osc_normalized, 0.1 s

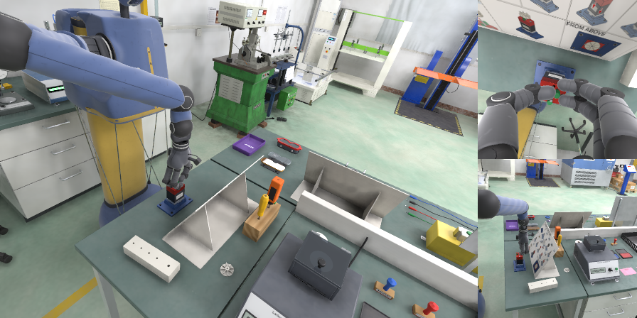R 661 -238 138, -2 -1 -100, 20 -98 0, 3, tips 0 -14 158, 15 9 159, -15 13 160. Base. Camera 1222 -786 826, -40 72 -57, 81 57 15

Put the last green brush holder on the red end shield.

[0.006, 0.019, -0.006, 0.012, -0.009, 0.000, 1.00, 0.000, 0.000, 0.000, 0.000, 0.000, 0.000, 0.000, 0.000, 0.000, 0.000, 0.000, 0.000]
